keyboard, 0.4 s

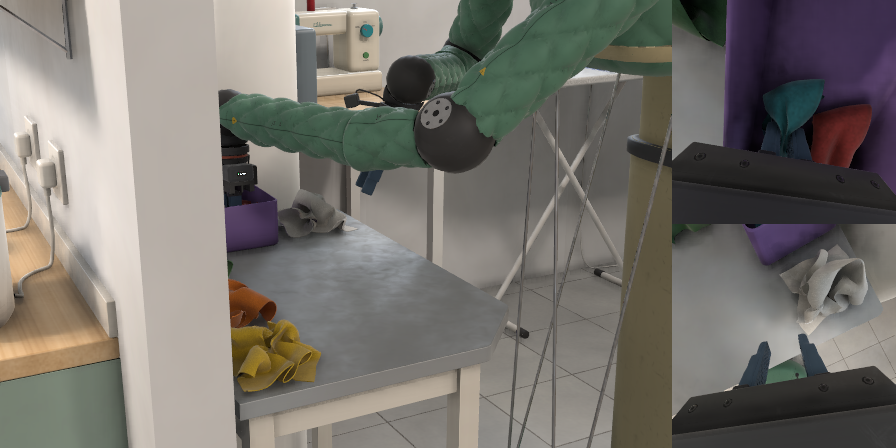R 47 459 1729, -40 91 -8, -19 0 98, 40. L -195 527 1693, 2 100 -9, -43 9 90, 10. Base. Camera 560, 0 30 96, 100 2 0

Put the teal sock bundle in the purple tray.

L> d18 f5 w8 l1 x5
